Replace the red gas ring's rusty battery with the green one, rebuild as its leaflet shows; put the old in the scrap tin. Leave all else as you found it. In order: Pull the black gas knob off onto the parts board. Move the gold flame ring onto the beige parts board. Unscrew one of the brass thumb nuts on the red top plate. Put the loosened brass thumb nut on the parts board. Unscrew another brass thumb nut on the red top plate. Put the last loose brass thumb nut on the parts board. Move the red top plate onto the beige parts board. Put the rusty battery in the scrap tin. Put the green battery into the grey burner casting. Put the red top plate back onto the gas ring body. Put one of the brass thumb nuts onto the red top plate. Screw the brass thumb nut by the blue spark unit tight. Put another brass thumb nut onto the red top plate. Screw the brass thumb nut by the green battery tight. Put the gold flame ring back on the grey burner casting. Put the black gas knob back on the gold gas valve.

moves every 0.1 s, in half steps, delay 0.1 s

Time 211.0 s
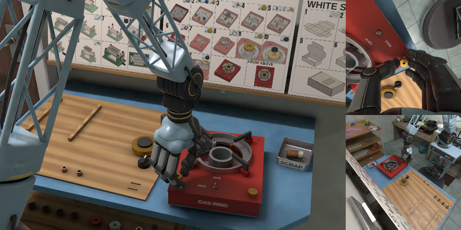C533 R504685469500600500423500436019t500480675i530515677m500522678r470517677e463527409

hold
R500508498
R500514498e512506502
Re512506500
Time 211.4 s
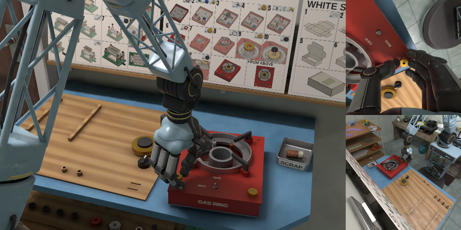C533 R504686469500600500423500436019t500480675i530515677m500522678r470517677e463527410

hold
hold
R500500500
hold
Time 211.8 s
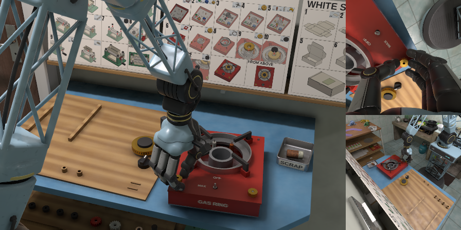C533 R504687469500600500423500436019t500480675i530515677m500522678r470517677e464528410

R500500500
hold
R500502500t500507498i500498500m500491498r500498500
R500504500500502500500t500508498
R500508500500504500500m500490497e512502498
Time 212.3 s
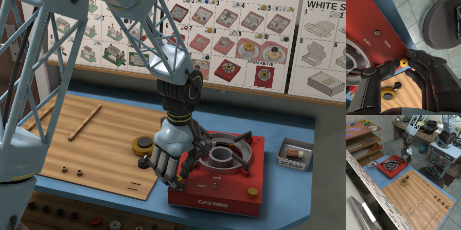C533 R504687469500600500423500436018t500480675i530515677m500522678r470516676e464528410

R500508500500506500500t500508498m500489497r500498500e516504496
R500506498500526500500t500506498m500490497r500499500e508502501
R500504498500562500500t500504499i500501500m500492497r500501500
R497502496500590500500t500502499i500502500m500493498
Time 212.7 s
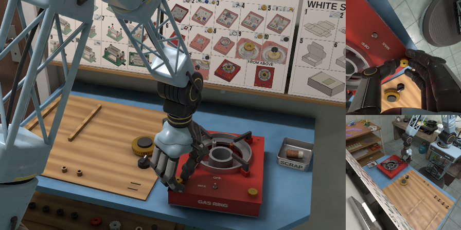C533 R505689469500600500416500446018t500480676i530513677m500522678r470514676e466528410

R497502496500602498500t500501500i500503501m500494499r500503501
R497500496500604498500m500495499
R498500498498604500500t500504499i500501501m500494499r500501501
R500500498498602500500
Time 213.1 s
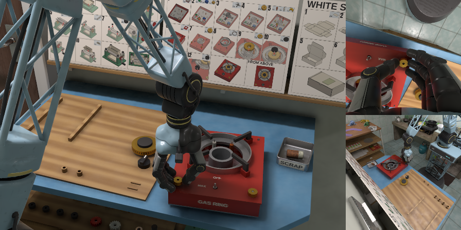C533 R504689469500600500401500514019t500478676i530516677m500521678r470517677e461528413

R498502498500602500500t500504499m500496499r500501500e465504525
R498502498500602498500t500503499
R498500498500602498500t500502499i500501500m500496499
R498500498498602500500m500497499
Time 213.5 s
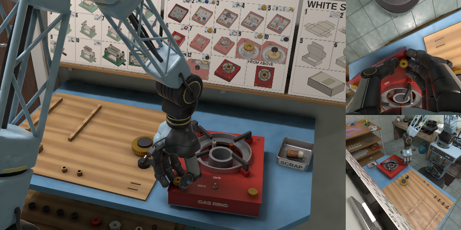C533 R504689468500600500443500582019t500478676i530516678m500521678r470518677e453529419

R496500499498604500500
R498502500500604498500t500501499
R498502502500606498500t500503499i500499500m500494499
R500500502500608500500t500505499r500499500e462510532
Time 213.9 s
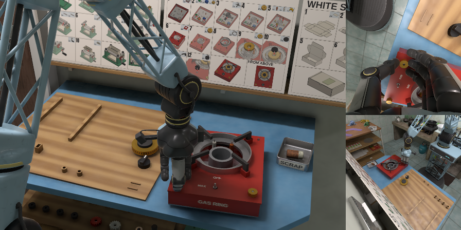C533 R503689468500600500503500600020t500478676i530517678m500522679r470518677e449529422

R500500502500608500500t500507498i500497499m500492498r500498500
R500500500498606498500
R500502500498606498500t500505499m500493498
R500502502500608500500t500502499i500501500m500494498r500501500
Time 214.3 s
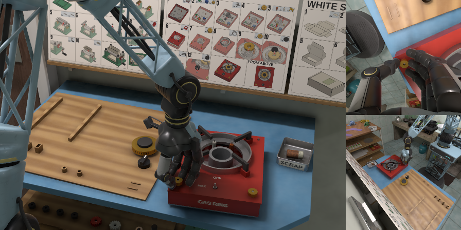C533 R503689469500600500571500570019t500480676i530515677m500522679r470516677e441531428

R502500500500608500500
R502500500500608500500t500501500i500502501e457522538
R500502500498606498500m500495499
R500502498498606498500
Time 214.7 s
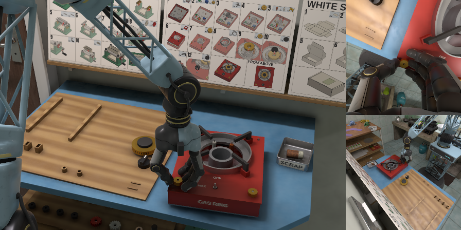C533 R503689470500600501600500502020t500479676i530516678m500522679r470517677e433535435

R500502498498608500500t500501499i500501500r500501500
R502502498500608500500
R500502498500606500500e454536543
R500502498500604498500t500502499
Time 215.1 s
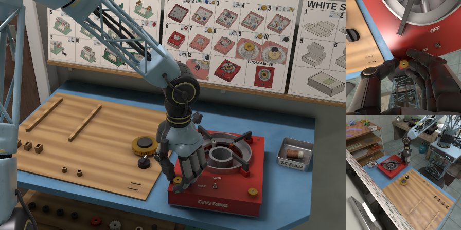C533 R504689470500600500574500433021t500478676i530517678m500522679r470518677e425540443

R500502500498602498500t500505499i500499500m500493498r500499500
R500500500500602500500t500508498i500497499m500492497r500497499
R500500498500602500500m500491497
R500500498500602500500t500506498m500492497e461546540
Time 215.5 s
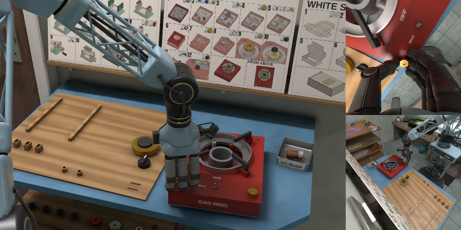C533 R504689470500600500510500401020t500479676i530516677m500523679r470517677e415548451

R500502498500598500500t500504498i500499500m500494498r500500501
R502502498500566500500t500502499i500501500m500498499r500501500
R502500498500530500500t500499500m500501500
R502500498i500502500m500502500
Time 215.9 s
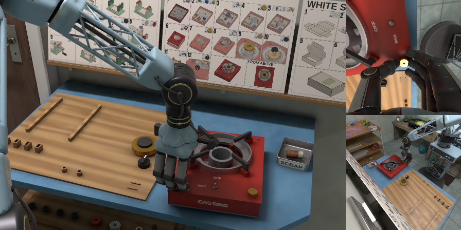C533 R504689469500600500455500411020t500479676i530515677m500522679r470516677e408557458

Rt500499500i500502500r500502500
Rt500499500i500502500m500502500r500502500
Rt500497500i500503500m500503500r500503500
R500500500t500493500i500508500m500506500r500507500
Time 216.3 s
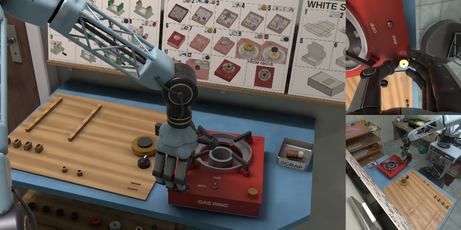C533 R504689469500600500455500411024t500477676i530517677m500525679r470518677e408557458

R500500500500496500500t500493500i500509501m500504500r500508501
R500500500500468500500t500495500m500501500
R498500500500432500500i500504501r500504501e521472477
R500498500500408500500
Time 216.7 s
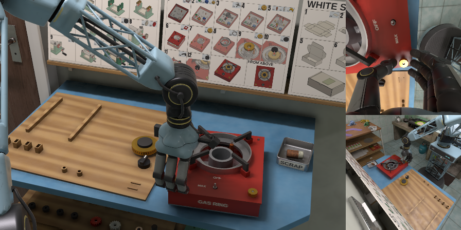C533 R504689469500600500468500405034t500471676i530525678m500528679r470525678e409556457

R498498500500398500500
R498496500500398500500i500501500
R500498498500398502500e539460462
R498498498500398502500
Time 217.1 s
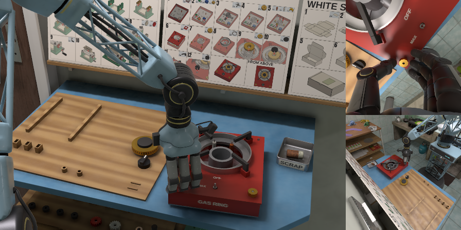C533 R504689469500600500545500411033t500471676i530527678m500527679r470526678e419545448

R498498500500396502500
R498498498500394500500
R500498498500392500500
R500500500500392500500e541474464
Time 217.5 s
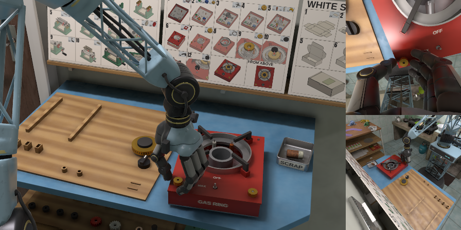C533 R504689469500600500590500457033t500471676i530527678m500527679r470526678e425539441

R500500500500394502500
R500500500500394502500
R500500498500394502500
R502498498500392502500e540482468
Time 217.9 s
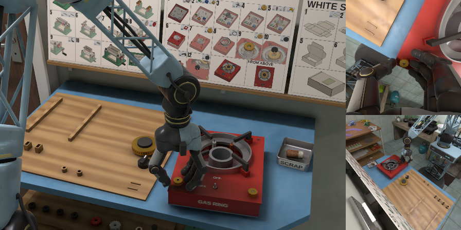C533 R504689469500600500592500540033t500471676i530527678m500527679r470526678e437533432

R500500500500392502500
R500500500502394502500
R500500498502394502500
R502500500500394500500
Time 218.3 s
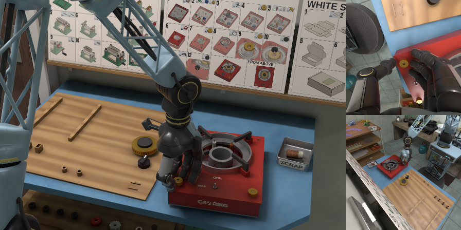C533 R504689469500600500539500592033t500471676i530527678m500527679r470526678e445530426

R502500502500392500500e529494478
R500500500500394502500
R500500500500394502500
R502500500500394502500
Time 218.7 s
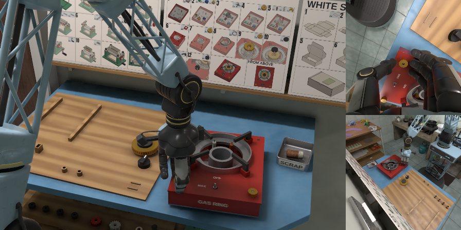C533 R504689469500600500474500597033t500471676i530527678m500527679r470526678e449529422

R500500502500396500500
R500500500500398500500
R500500500500398502500e525498480
R502500500500398502500
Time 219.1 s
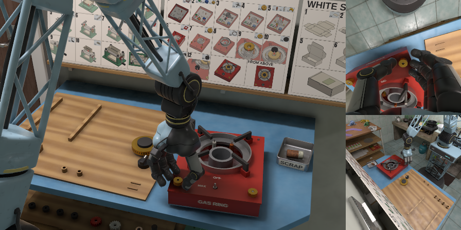C533 R504689469500600500416501554033t500471676i530527678m500527679r470526678e456529417

R500500500502398502500
R500500500502398500500
R500500500500398500500t500504500i500496500m500495499r500497500
R500500502500396500500t500505500i500495500m500494499r500495500
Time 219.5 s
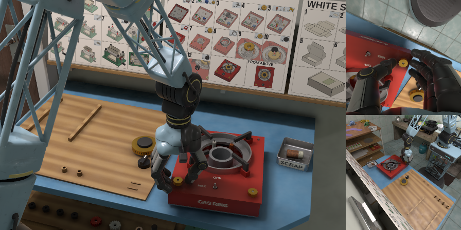C533 R504689469500600500401500485033t500471676i530527678m500527679r470526678e462528413

R500500500500410502500t500505500i500495500m500494500
R500500500500446502500t500505500i500495500m500495500r500495500
Rt500502500i500499500m500499500r500499500
Rt500505498i500498499m500498499r500499499
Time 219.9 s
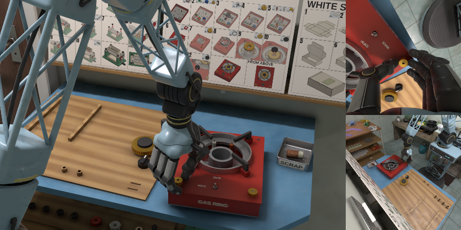C533 R504689469500600500422500438023t500476676i530521678m500522678r470521678e467529409

R500500500500514500500t500508497i500497499m500496498r500497499e491498507
R500500500500550500500t500511496i500496499m500494498r500496499
R498500498500584500500t500509497i500497499
R499500496500600498500t500510497i500496499m500493498r500496499
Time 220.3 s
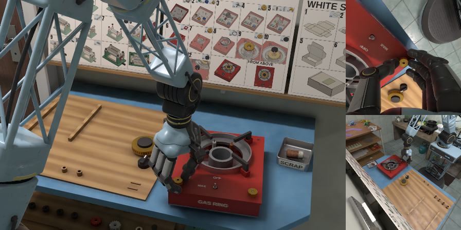C533 R504689469500600500410500456019t500478675i530518677m500521678r470518677e466529410

R499500496500604498500m500493498
R498500498500604500500
R497500496500604500500t500509497i500498500m500492498
R497500496498604500500r500499500e463502527
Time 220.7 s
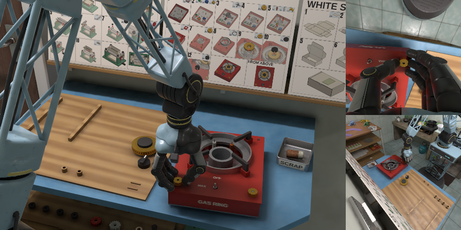C533 R504689469500600501403500526018t500479675i530515676m500521678r470515676e461528414

R496500499498606500500t500509497
R496500499498608500500r500499500
R496500499500610498500
R496500499500610498500m500491498
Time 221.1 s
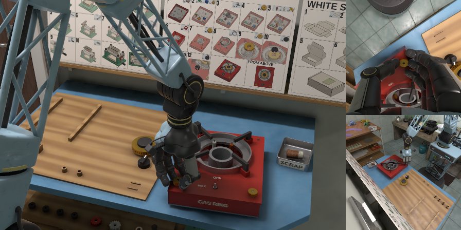C533 R505689469500600500447500585018t500480675i530514676m500521678r470514676e454529419

R496500501500608500500
R496500501498608500500t500508498m500492498
R496500501498608500500t500507498i500501500r500501500e458510534
R496500503498608498500t500506498m500493498r500501501
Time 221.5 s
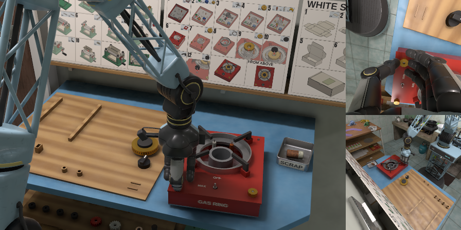C533 R504689468500600500520500598018t500480675i530514676m500521679r470514676e448530424

R496500503500608498500t500505498m500494498r500502501
R498500502500610498500t500503499i500502501r500502501
R498500500500610500500t500502500i500502501m500495499
R498502502500608500500e457520536
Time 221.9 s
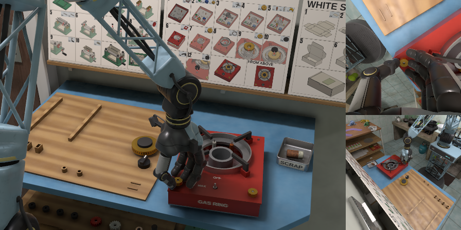C533 R504689469500600500582500557019t500479676i530515677m500522679r470516677e440532430

R498500502500608500500t500502499r500501500
R498502500500608498500t500502499i500501500
R500502500498608498500t500501499i500502500m500496498r500502500
R500502500498606500500r500502501
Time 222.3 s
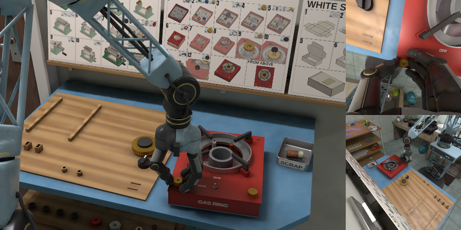C533 R504689469500600500599500484020t500479676i530517677m500522679r470517677e431536437

R500500500500606500500t500502499m500494498r500501500e454532543
R500500500500606498500t500505499i500498500m500492498r500498500
R500500500500604498500t500509497i500496499m500491498r500496499
R500502500500604498500t500511496i500495499m500490497r500495499
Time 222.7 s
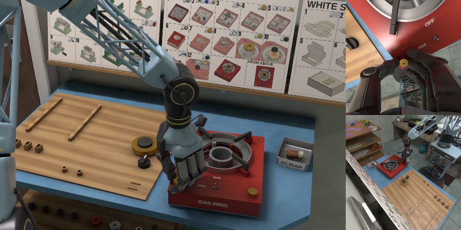C533 R504689469500600500562500421020t500479676i530517677m500522679r470517677e422542445

R500500498500604500500t500509497i500497499r500497499
R500500498500602500500t500507498i500499500m500492498r500499500e456546543
R502502498500600500500t500505498i500501500m500493498r500502500
R500502498498598498500t500503499i500502500m500495498
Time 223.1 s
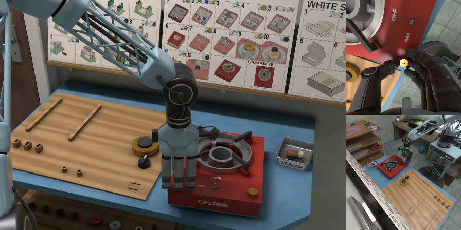C533 R504689469500600500494500400019t500479676i530514677m500521679r470514677e413550453

R500500498498570500500t500502499i500501500m500498499r500501500
R500500498500532500500t500501500i500499500m500501500r500499500
Rt500500499i500499500r500499500
R500500498500500500500t500500499i500501500m500501500r500501500
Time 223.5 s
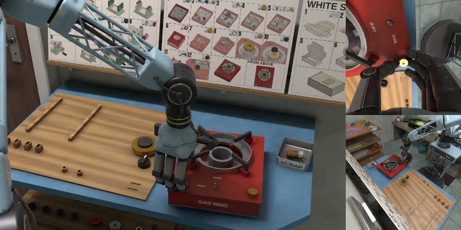C533 R504689469500600500455500411021t500478676i530515677m500522679r470515677e408557458

Rt500500499m500501500
Rt500499500i500503500m500502500r500503500
Rt500495500i500507500m500505500r500507500
Rt500492500i500510501r500509501
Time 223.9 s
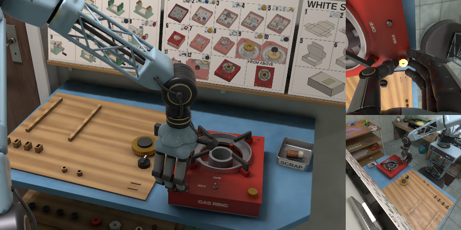C533 R504689469500600500455500411025t500475676i530517677m500524679r470518677e408557458

R500500500500476500500r500508501
R500500500500438500500t500497500i500506501r500506501
R500500500500410500500e532462467
R500498500500400502500t500501500m500500499
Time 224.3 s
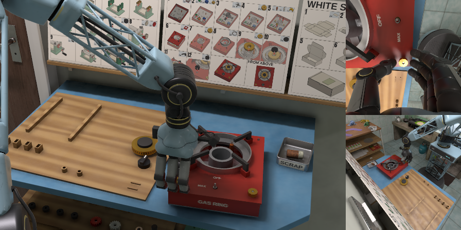C533 R504689469500600500481500402034t500470676i530526678m500527679r470525678e410554456

R498498500500398502500
R500496500500398500500e541458460
R500498500502398500500
R498498500500396502500e541464462
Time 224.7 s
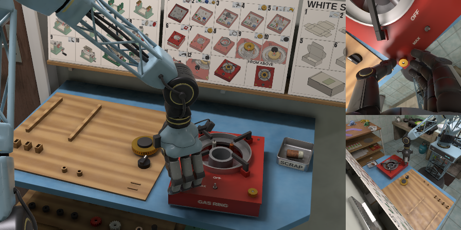C533 R504689469500600500550500414034t500470676i530526678m500527678r470527678e418546448

R500498498500394502500
R500498500500394500500
R500498500500394500500
R500500498500394502500e541476464
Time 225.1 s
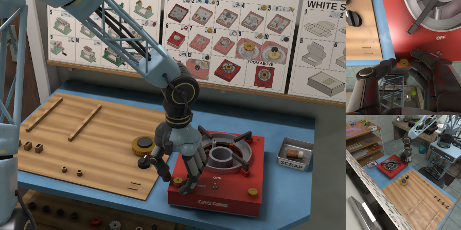C533 R504689469500600500598499480033t500470676i530526678m500527678r470527678e429537438

R500500500500392502500
R500500498500392502500
R500498500500394502500
R502500498500394502500e538484470
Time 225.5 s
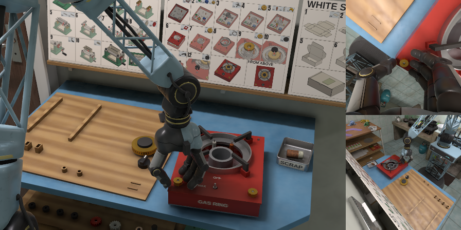C533 R504689469500600500585500553033t500470676i530526678m500527678r470527678e438533431

R502500500502394502500
R500500498500394502500
R500500500500392500500
R500500502500392500500
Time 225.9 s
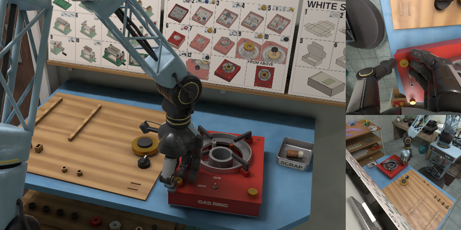C533 R504689469500600500534500594033t500470676i530526678m500527678r470527678e444531427

R500500500500394502500e533492477
R502500500500394502500
R500500500502394502500
R500500500502392502500
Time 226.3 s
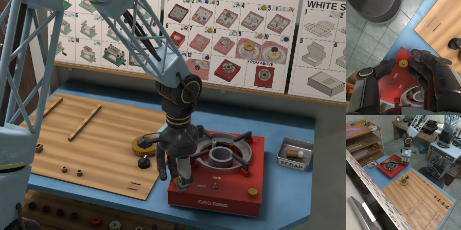C533 R504689469500600500460500592033t500470676i530526678m500527678r470527678e451529422

R502500500500394502500
R502500502500396500500e525500480
R500500502500396500500
R500500500500396500500
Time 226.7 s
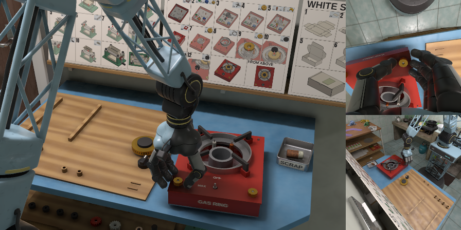C533 R504689469500600500408500540033t500470676i530526678m500527678r470527678e457529417

R500500500500398502500
R500500500500398502500t500503500i500498500m500498500r500498500
R500500500502396502500t500504500i500496500m500496500r500496500
R500500500502406500500t500504500m500496500r500496500e522500483
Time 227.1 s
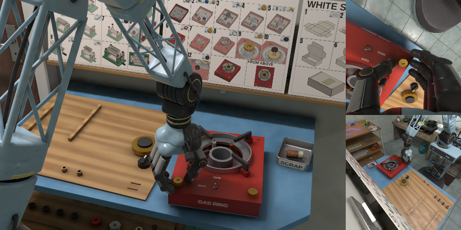C533 R504689469500600499405500468032t500471676i530526678m500527678r470526678e464529412

R500500500500444500500t500504500i500496500m500496500r500496500
R498500500500480500500t500504500i500496500m500496500r500496500
Rt500504500i500496500m500496500r500496500
R500500498500514500500t500501500i500500501m500499500r500499500
